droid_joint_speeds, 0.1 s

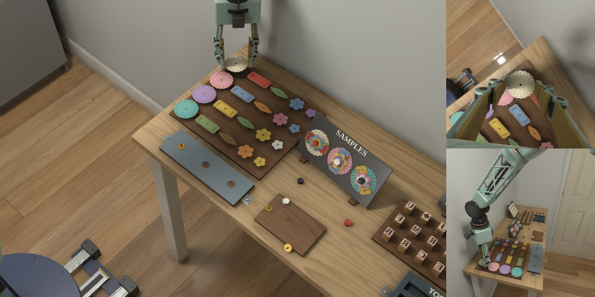R joints 11 59 81 0 40 -56, 930 -170 66, 0 0 -100, 71 -70 0, 68. Torso joints 207. Base. Camera 75 -902 1185, 43 40 -81, 67 -74 -1

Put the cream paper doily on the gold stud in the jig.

[0.09, -0.22, 0.60, -0.04, -0.41, -0.24, 0.63, 0.000, 0.000, 0.000, 0.00]
